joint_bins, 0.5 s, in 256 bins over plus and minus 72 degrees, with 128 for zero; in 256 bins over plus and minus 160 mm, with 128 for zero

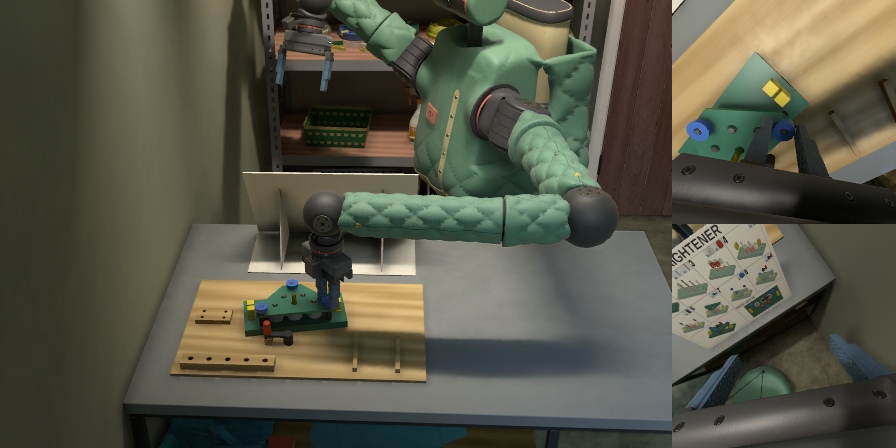R joints 139 41 -102 127 -67 67 -135, 549 -21 329, 33 27 -90, 64 -77 0, 110. L joints 111 69 -107 103 97 -90 -136, 733 494 76, 0 0 -100, -19 98 0, 29. Torso joints 444. Base. Camera 1322 1781 1140, -36 -77 -53, -90 44 -2

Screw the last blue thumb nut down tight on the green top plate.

128 128 128 128 128 128 128 255 130 128 125 128 128 129 234 67 128 128 128 128
